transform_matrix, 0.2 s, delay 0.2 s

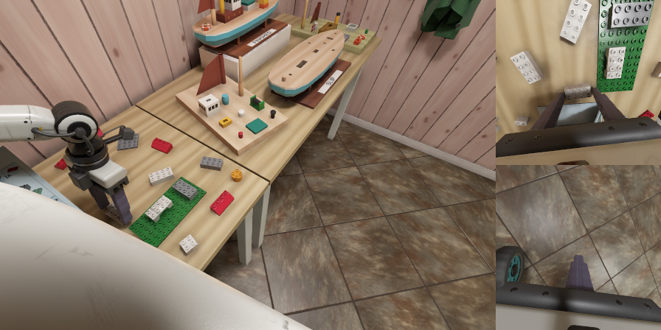R 72 -423 333, 19 -27 -94, -5 -96 26, 0. L 241 452 771, -21 1 -98, -7 -100 0, 73. Base. Head 25 52. Camera 138 32 1305, 56 26 -79, 42 -91 0
right matrix: 0.980 -0.050 0.191 0.072 0.002 -0.964 -0.267 -0.423 0.197 0.262 -0.945 0.333; gripper: 0.000
left matrix: 0.976 -0.072 -0.206 0.241 -0.071 -0.997 0.015 0.452 -0.206 0.000 -0.978 0.771; gripper: 0.073
base: 0.000 0.000 0.000
head: 0.437 0.907

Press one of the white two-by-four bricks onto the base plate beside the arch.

left matrix: 0.975 -0.073 -0.210 0.241 -0.072 -0.997 0.014 0.452 -0.210 0.001 -0.978 0.761; gripper: 0.052
